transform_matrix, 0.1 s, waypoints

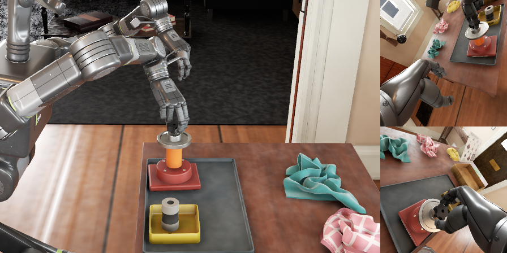R 498 -46 192, 0 0 -100, 61 -79 0, 43, tips 16 18 124, 23 75 125, 6 76 125, -10 43 57, -22 42 51. L 477 235 240, 1 0 -100, -77 64 0, 56, tips 15 -11 125, 23 -82 126, 6 -82 125, -10 -40 66, -22 -39 59. Base. Camera 591 -1507 945, -3 89 -46, 100 4 2
right matrix: 0.792 0.611 -0.002 0.498 0.611 -0.792 -0.002 -0.046 -0.002 0.000 -1.000 0.192; gripper: 0.043; thumb: 0.016 0.018 0.124; index: 0.023 0.075 0.125; middle: 0.006 0.076 0.125; ring: -0.010 0.043 0.057; little: -0.022 0.042 0.051
left matrix: -0.640 -0.769 0.006 0.477 -0.769 0.640 0.001 0.235 -0.004 -0.004 -1.000 0.240; gripper: 0.056; thumb: 0.015 -0.011 0.125; index: 0.023 -0.082 0.126; middle: 0.006 -0.082 0.125; ring: -0.010 -0.040 0.066; little: -0.022 -0.039 0.059
base: 0.000 0.000 0.000

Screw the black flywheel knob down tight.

right matrix: 0.162 0.987 -0.004 0.498 0.987 -0.162 0.000 -0.046 -0.001 -0.004 -1.000 0.193; gripper: 0.048; thumb: 0.016 0.014 0.124; index: 0.023 0.078 0.125; middle: 0.006 0.078 0.125; ring: -0.010 0.042 0.062; little: -0.021 0.040 0.057
left matrix: -0.644 -0.765 -0.005 0.478 -0.765 0.644 -0.004 0.235 0.006 0.002 -1.000 0.240; gripper: 0.057; middle: 0.006 -0.083 0.125; little: -0.021 -0.039 0.059
